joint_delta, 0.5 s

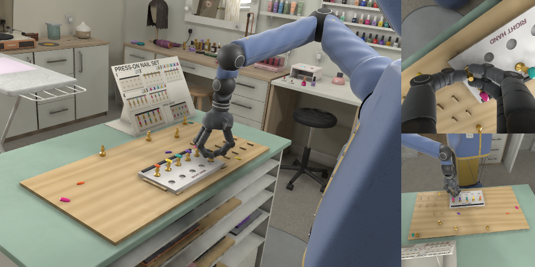R joints 117 56 -121 128 -72 5 113, 601 -309 847, 3 4 -100, 69 72 5, 1, tips 0 -13 158, 15 9 160, -15 11 160. Torso joints 571. Base. Camera 88 861 1443, 40 -83 -37, -88 -47 9

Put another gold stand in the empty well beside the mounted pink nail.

R494499499499503494500499t500501499i500499499m500499499 B500500500
